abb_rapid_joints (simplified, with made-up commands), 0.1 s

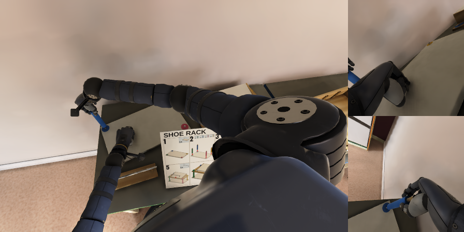R joints 52 13 -59 67 35 -55 19, 659 -18 182, 3 -1 -100, 89 46 3, 15, tips 15 30 124, 21 59 125, 4 62 125, -12 55 122, -28 58 109. L joints 18 -1 -47 59 13 -6 0, 529 -119 28, 37 -33 -87, -65 58 -49, 0, tips 21 -44 80, 17 -50 125, 6 -43 74, -10 -40 66, -22 -38 60. Torso joints 828. Base. Head -40 56. Camera 100 -45 767, 43 -36 -83, -64 -77 0
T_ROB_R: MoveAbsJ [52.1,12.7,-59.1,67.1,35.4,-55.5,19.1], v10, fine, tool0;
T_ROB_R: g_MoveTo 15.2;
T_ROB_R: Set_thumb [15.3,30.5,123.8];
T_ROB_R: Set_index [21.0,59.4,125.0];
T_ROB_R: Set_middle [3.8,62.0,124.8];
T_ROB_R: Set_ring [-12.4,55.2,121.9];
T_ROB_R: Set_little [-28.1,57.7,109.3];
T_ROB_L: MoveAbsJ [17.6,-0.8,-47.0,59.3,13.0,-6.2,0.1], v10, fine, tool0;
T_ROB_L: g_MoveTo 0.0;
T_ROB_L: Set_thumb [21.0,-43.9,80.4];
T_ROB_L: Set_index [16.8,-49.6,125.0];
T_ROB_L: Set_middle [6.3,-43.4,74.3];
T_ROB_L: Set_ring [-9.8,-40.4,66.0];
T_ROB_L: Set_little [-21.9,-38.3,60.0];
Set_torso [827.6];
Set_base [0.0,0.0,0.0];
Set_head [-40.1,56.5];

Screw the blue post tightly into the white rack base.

T_ROB_R: MoveAbsJ [52.3,12.4,-59.0,66.0,35.9,-55.1,18.5], v50, fine, tool0;
T_ROB_R: g_MoveTo 0.0;
T_ROB_R: Set_thumb [16.1,43.0,119.9];
T_ROB_R: Set_index [20.6,54.2,123.2];
T_ROB_R: Set_middle [4.4,54.2,121.3];
T_ROB_R: Set_ring [-12.5,55.2,121.9];
T_ROB_R: Set_little [-28.0,57.6,109.4];
T_ROB_L: MoveAbsJ [18.5,-1.3,-47.5,56.2,13.4,-5.4,0.1], v150, fine, tool0;
T_ROB_L: Set_thumb [21.6,-44.9,80.9];
T_ROB_L: Set_index [10.8,-55.6,124.9];
T_ROB_L: Set_middle [6.2,-43.2,74.4];
T_ROB_L: Set_ring [-9.9,-39.8,65.6];
T_ROB_L: Set_little [-21.8,-38.3,59.9];
